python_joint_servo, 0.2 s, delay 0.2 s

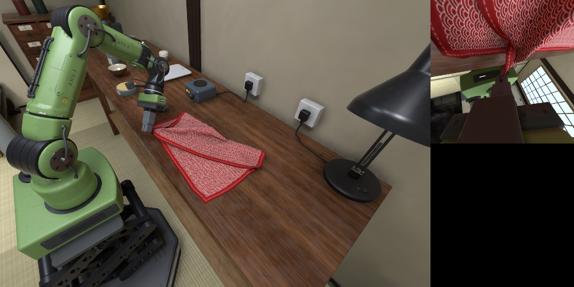R joints -34 38 -14 99 18 82 -15, 298 67 839, -52 -39 -76, 36 -91 22, 2. Torso joints 57. Camera 132 -516 1295, 47 56 -68, 78 -62 3
arm.servo_j([-0.592, 0.669, -0.244, 1.728, 0.323, 1.439, -0.258])
arm.gripper.move(0.002)
torso.move(0.057)

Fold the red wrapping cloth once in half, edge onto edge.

arm.servo_j([-0.418, 0.771, 0.101, 1.544, 0.360, 1.481, 0.146])
arm.gripper.move(0.000)
